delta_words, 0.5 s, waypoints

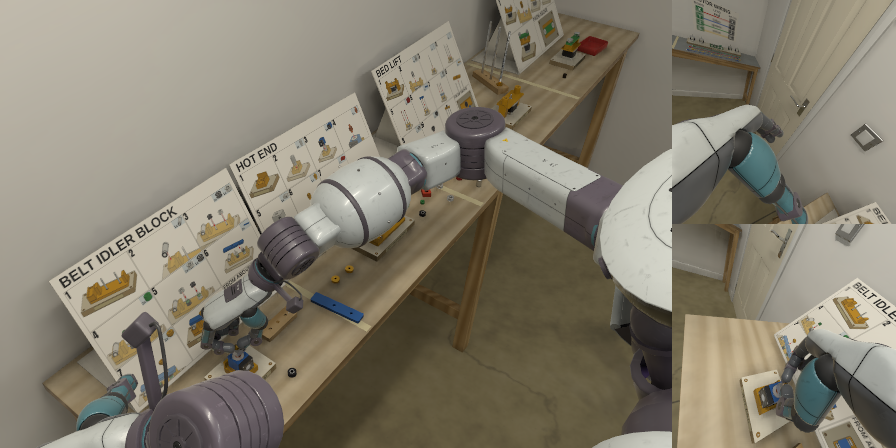R -189 933 718, 1 100 -1, -99 1 -16, 0, tips 23 45 133, 29 69 135, 8 54 85. L -286 593 347, -42 61 67, 74 -19 64, 119, tips 21 14 152, 30 -130 154, 6 -130 154. Base. Camera 1017, 0 65 76, 100 0 0

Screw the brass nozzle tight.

R right 3 down 4 tipaway 1 cw 39t504516492i502487492m500500495 L left 1 B500500500
